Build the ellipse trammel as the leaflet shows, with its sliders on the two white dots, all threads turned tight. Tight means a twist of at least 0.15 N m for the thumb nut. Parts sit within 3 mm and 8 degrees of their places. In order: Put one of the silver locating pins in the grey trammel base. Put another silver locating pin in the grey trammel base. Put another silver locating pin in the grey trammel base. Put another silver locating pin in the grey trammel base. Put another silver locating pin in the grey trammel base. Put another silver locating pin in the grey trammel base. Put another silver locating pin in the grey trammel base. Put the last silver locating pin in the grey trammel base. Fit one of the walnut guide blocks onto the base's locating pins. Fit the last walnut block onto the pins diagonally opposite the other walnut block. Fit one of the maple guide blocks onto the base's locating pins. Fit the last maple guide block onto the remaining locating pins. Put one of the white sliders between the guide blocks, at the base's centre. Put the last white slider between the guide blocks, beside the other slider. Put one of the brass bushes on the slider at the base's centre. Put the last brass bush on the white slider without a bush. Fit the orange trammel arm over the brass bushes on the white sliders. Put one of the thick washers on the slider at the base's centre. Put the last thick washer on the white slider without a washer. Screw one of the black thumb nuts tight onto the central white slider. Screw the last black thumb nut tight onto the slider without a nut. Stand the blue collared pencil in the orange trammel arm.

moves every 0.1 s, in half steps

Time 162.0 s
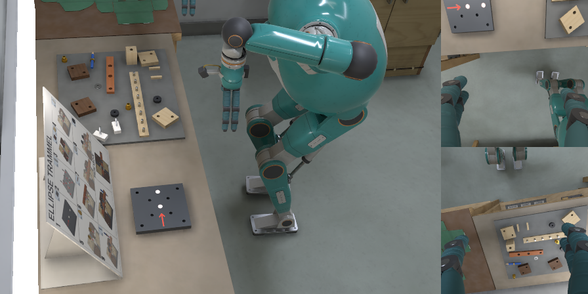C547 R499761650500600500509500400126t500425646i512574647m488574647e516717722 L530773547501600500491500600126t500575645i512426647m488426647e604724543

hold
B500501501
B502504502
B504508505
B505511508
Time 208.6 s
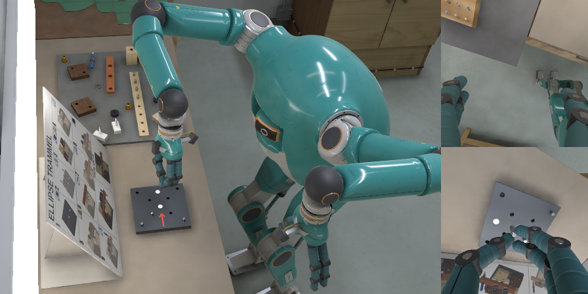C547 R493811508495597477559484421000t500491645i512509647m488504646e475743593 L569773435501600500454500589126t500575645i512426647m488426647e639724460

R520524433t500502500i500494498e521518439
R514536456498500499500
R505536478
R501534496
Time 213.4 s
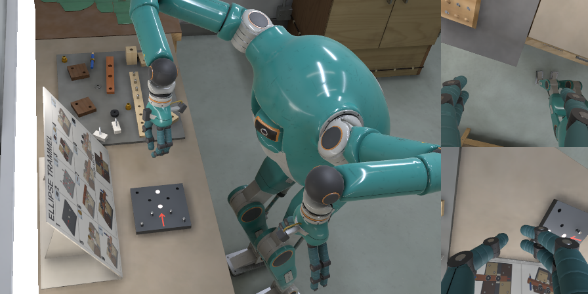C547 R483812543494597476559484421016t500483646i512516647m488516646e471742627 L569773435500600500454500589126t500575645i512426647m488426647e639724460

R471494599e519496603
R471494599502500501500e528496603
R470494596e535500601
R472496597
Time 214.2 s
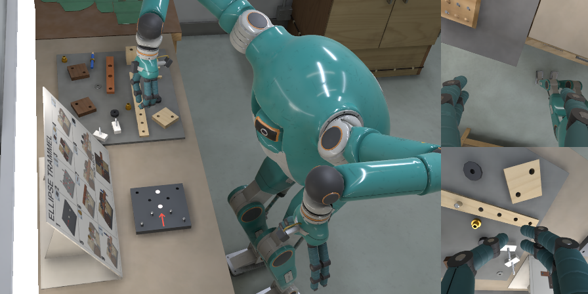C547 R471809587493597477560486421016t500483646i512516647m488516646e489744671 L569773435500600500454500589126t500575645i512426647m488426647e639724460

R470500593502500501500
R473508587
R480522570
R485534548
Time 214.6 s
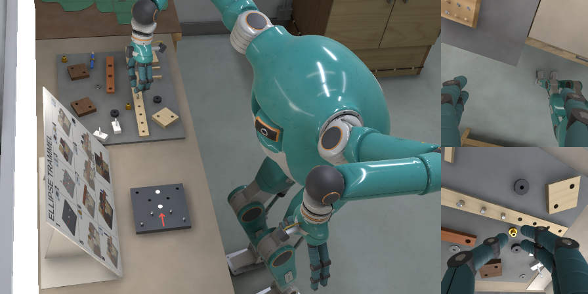C547 R465812604492597477560486421016t500483646i512516647m488516646e502746684 L569773435500600500454500589126t500575645i512426647m488426647e639724460

R492536525
R496532507
R499520502
hold
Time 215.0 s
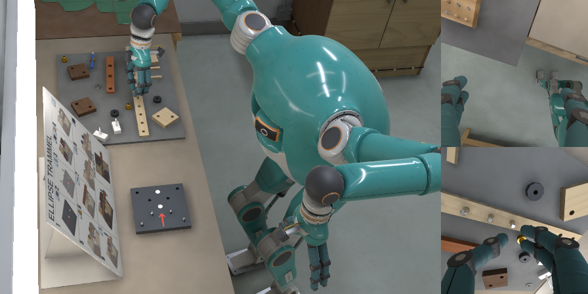C547 R464818606492597477560486421016t500483646i512516647m488516646e504746685 L569773435501600500454500589126t500575645i512426647m488426647e639724460

hold
hold
hold
R500512500
R500522500
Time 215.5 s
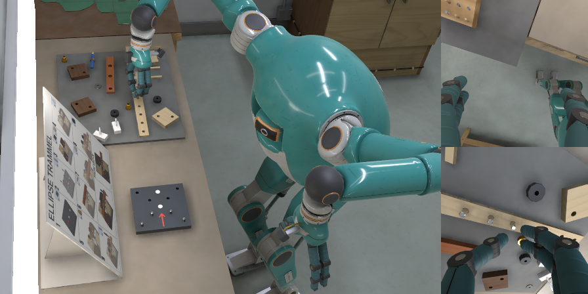C547 R465819606492597477560486421016t500483646i512516647m488516646e503746685 L569773435501600500454500589126t500575645i512426647m488426647e639724460

R500524500
R500520500
R501512498
hold
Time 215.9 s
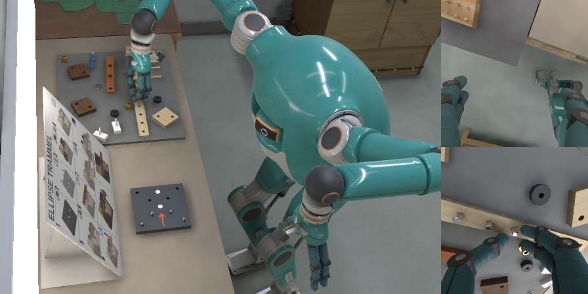C547 R465823606492597477560487421016t500483645i512516647m488516646e502747684 L569773435501600500454500589126t500575645i512426647m488426647e639724460

hold
Rt500504500i500495500m500496500
Rt500505500m500495500
Rt500505500i500494500
Rt500505500i500494500m500495500
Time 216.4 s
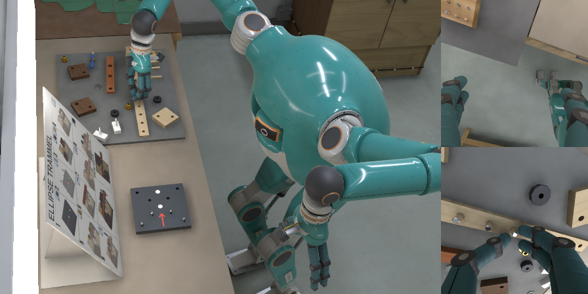C547 R465823606492597477560487421007t500487645i512512647m488512647e502747684 L569773435501600500454500589126t500575645i512426647m488426647e639724460

Rt500505500i500494500m500495500
Rt500505500i500494500m500495500
Rt500499500i500499499m500495500
Rt500503499i500496498m500499499
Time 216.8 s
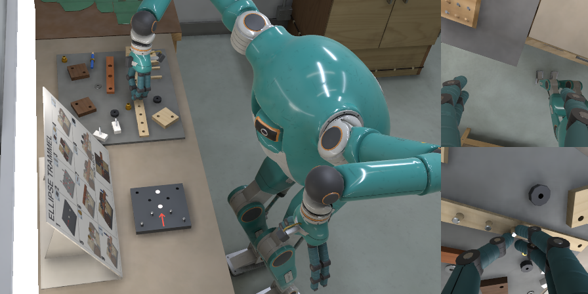C547 R465823606492597477560486421000t500490646i512509648m488506647e502747684 L569773435501600500454500589126t500575645i512426647m488426647e639724460

Rt500504498i500495498m500499499
Ri500495498
Rt500505498i500494498m500499499
hold
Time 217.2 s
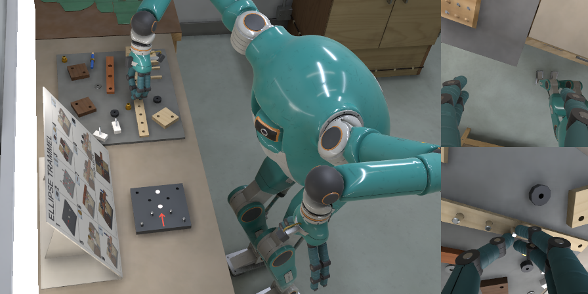C547 R465823606492597477560486421000t500491645i512509647m488505646e502747684 L569773435501600500454500589126t500575645i512426647m488426647e639724460

hold
hold
R500490500
R500480500
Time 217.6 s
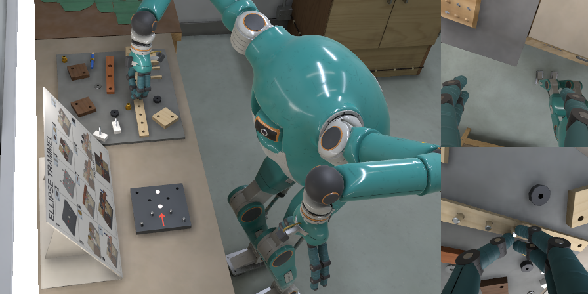C547 R465822606492597477560486421000t500491645i512509647m488505645e503747684 L569773435501600500454500589126t500575645i512426647m488426647e639724460

R500466494
R502456483
R504460459
R505468433
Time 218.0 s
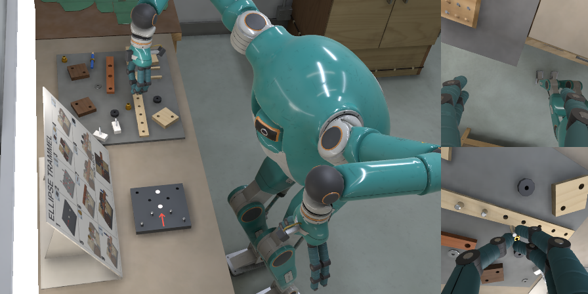C547 R465815604492597477560486421000t500492645i512509647m488504645e501746683 L569773435501600500454500589126t500575645i512426647m488426647e639724460

R506480413e436490440
R508490402500500497500e431486427
R509494397
R511498398
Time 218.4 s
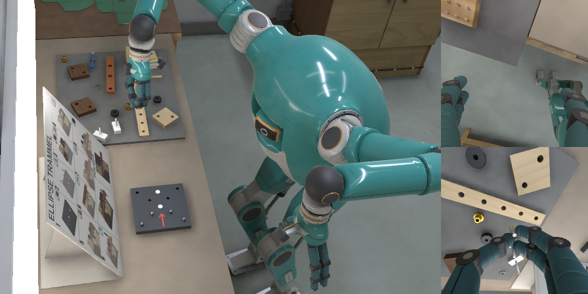C547 R467811581493597477560486421000t500492645i512509647m488504645e486744667 L569773435501600500454500589126t500575645i512426647m488426647e639724460

R509498397
R509498397497500500500
R509498397e461492404
R509496397498500499500e468494399
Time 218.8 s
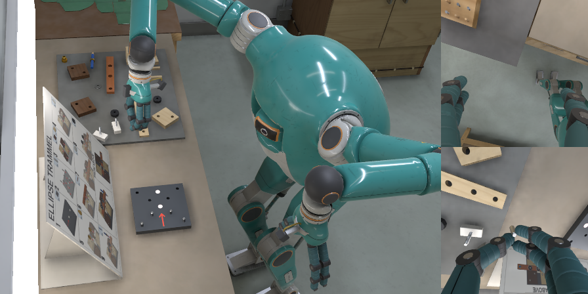C547 R469810558493597477559485421000t500492645i512509647m488504645e475743646 L569773435501600500454500589126t500575645i512426647m488426647e639724460

R509496397498500499500e476496403
R509498397e482500401
R508498399498500499500e490500404
R509500400
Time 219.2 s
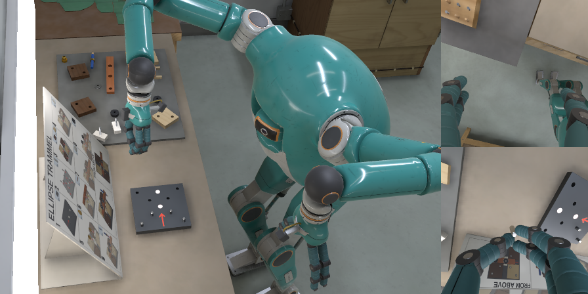C547 R471810535495597477559484421000t500492645i512509647m488504645e470742623 L569773435501600500454500589126t500575645i512426647m488426647e639724460

R510504403
R509512410497500500500
R505526430
R503536453
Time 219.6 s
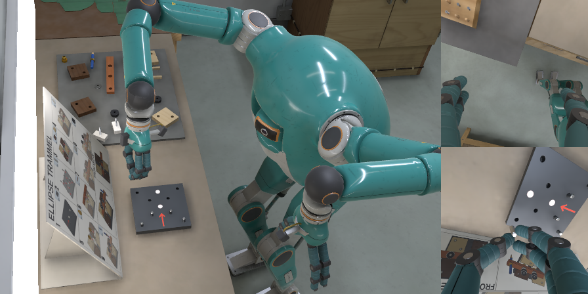C547 R472813516495597476559484421000t500492645i512509647m488504645e471746604 L569773435501600500454500589126t500575645i512426647m488426647e639724460

R501536477498500499500e501516474
R501530493e500510494
R500518500
hold
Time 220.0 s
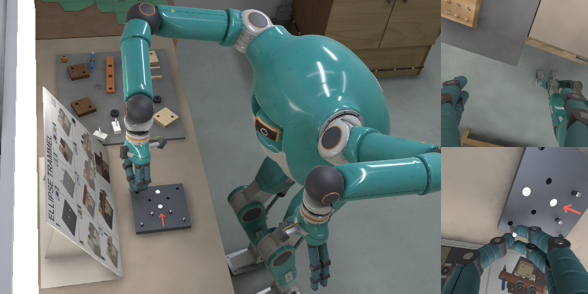C547 R473819513496597476559483421000t500492645i512509647m488504645e471749601 L569773435501600500454500589126t500575645i512426647m488426647e639724460

R500500500499500502500
hold
hold
R499502502
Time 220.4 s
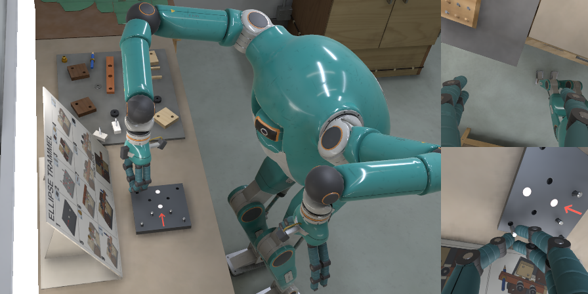C547 R473820513495597475559483421000t500492645i512509647m488504645e471749601 L569773435501600500454500589126t500575645i512426647m488426647e639724460

R500506503
hold
hold
R500500500
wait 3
R502502501
hold
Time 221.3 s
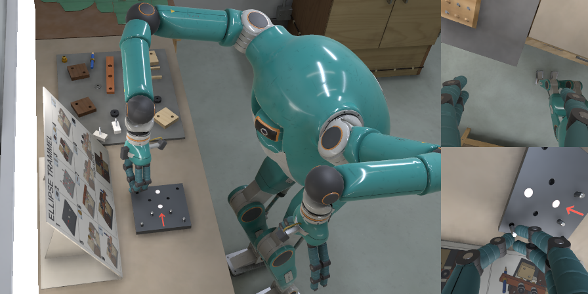C547 R473820513495597475559483421000t500492645i512509647m488504645e471749601 L569773435501600500454500589126t500575645i512426647m488426647e639724460

Rt500503499i500493497
hold
hold
hold
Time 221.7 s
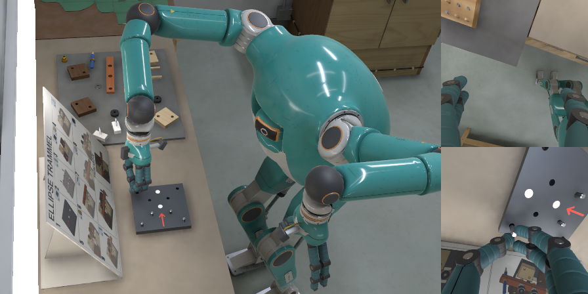C547 R473821513495597475559483421000t500491645i512509647m488504645e471749601 L569773435501600500454500589126t500575645i512426647m488426647e639724460

R503500500
R503502500
R500504500
R500506500
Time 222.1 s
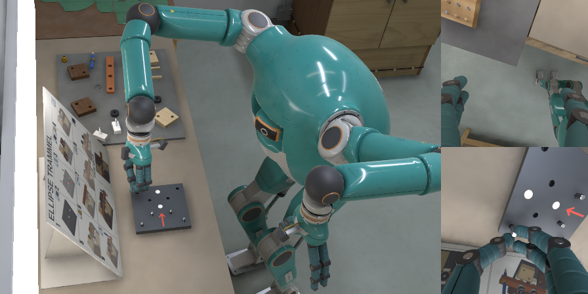C547 R473821513495597475559483421000t500491645i512509647m488504645e471750601 L569773435501600500454500589126t500575645i512426647m488426647e639724460

R500506500
R500506500
R500504500
hold
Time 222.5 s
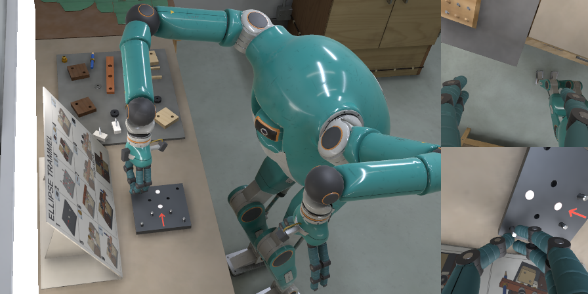C547 R473822513495597475559483421000t500491645i512509647m488504645e471750601 L569773435501600500454500589126t500575645i512426647m488426647e639724460

hold
hold
hold
R500504500
R500508500t500502499i500495498
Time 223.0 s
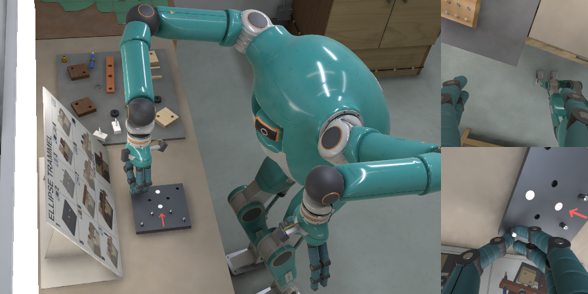C547 R473822513495597475559483421000t500491645i512509647m488504645e471750601 L569773435501600500454500589126t500575645i512426647m488426647e639724460

Rt500501499i500498499
Rt500499500i500501500m500501500
Rt500498500i500502500m500503500
Rt500497500i500503500m500504500
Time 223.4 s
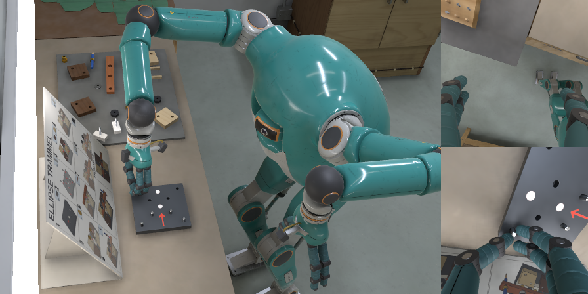C547 R473823513495597475559483421001t500490645i512511647m488506645e471751601 L569773435501600500454500589126t500575645i512426647m488426647e639724460

Rt500495500i500504500m500505500
Rt500492500i500506499m500507501
Rt500492500m500507501
Rm500506501
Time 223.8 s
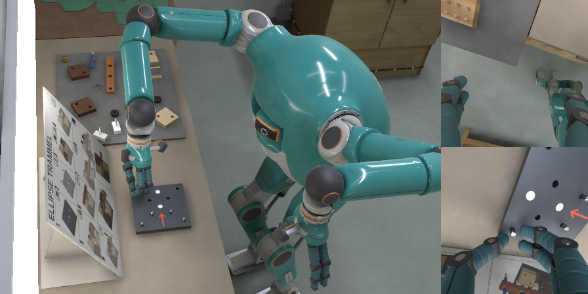C547 R473823513495597475559483421014t500483645i512516646m488513646e471751601 L569773435501600500454500589126t500575645i512426647m488426647e639724460

Rt500496500i500501500
Rt500497501m500502501
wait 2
R499486504t500499501
R499470510
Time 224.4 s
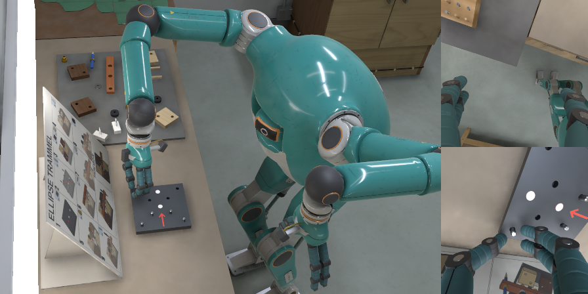C547 R473822514495597475559483421019t500480646i512516647m488516647e471750602 L569773435501600500454500589126t500575645i512426647m488426647e639724460

R498460527t500502500
R495462551
R492470574502500501500t500502500e497472571
R491480590e500474587
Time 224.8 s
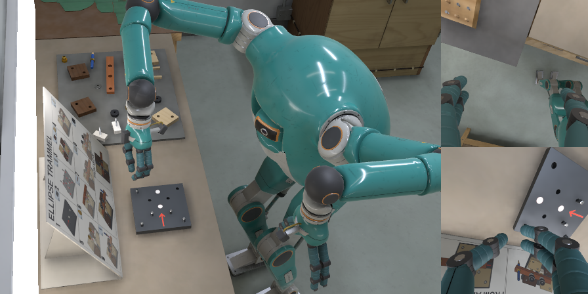C547 R472814524495597475559483421017t500482646i512516647m488516647e470745613 L569773435501600500454500589126t500575645i512426647m488426647e639724460

R489490599t500501500
R489492602502500501500
R489494602
R489494602
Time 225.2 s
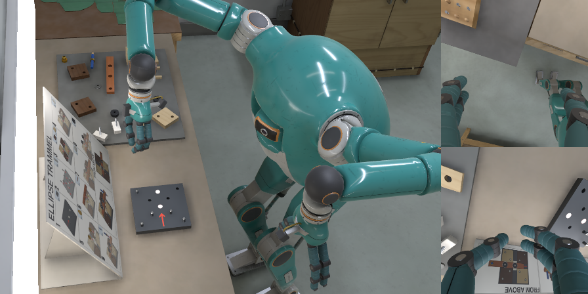C547 R470812546493597476559484421016t500483646i512516647m488516647e471743635 L569773435500600500454500589126t500575645i512426647m488426647e639724460

R488494603e529496598
R488494603503500500500e536496597
R489494602e543500597
R491496603502500501500e551502594
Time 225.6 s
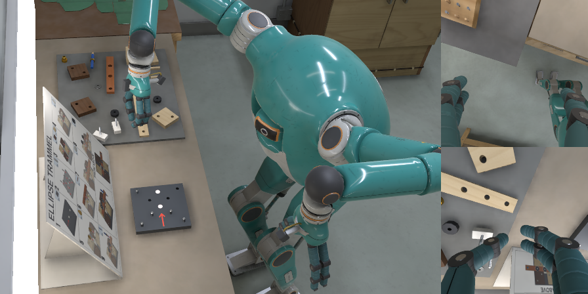C547 R467810569493597476559485421016t500483646i512516647m488516647e479743657 L569773435501600500454500589126t500575645i512426647m488426647e639724460

R489494602
R489492602
R489494602
R489496602502500501500
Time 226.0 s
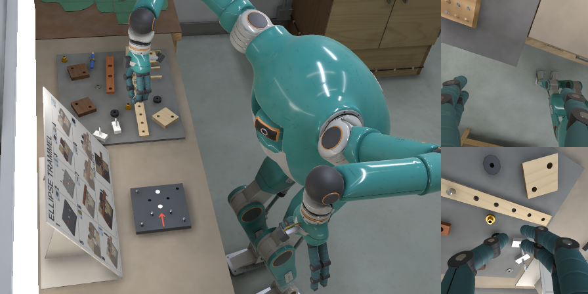C547 R465809592493597476559485421016t500483646i512516647m488516647e494745677 L569773435500600500454500589126t500575645i512426647m488426647e639724460

R490500597
R491506590503500500500
R491520572
R493534552
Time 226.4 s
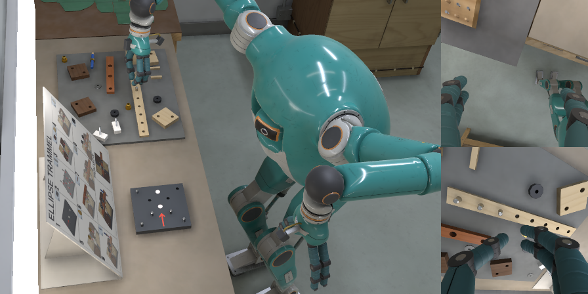C547 R463811612492597477559486421016t500483646i512516647m488516647e508746688 L569773435500600500454500589126t500575645i512426647m488426647e639724460

R495536527
R498532509
R500520500
hold
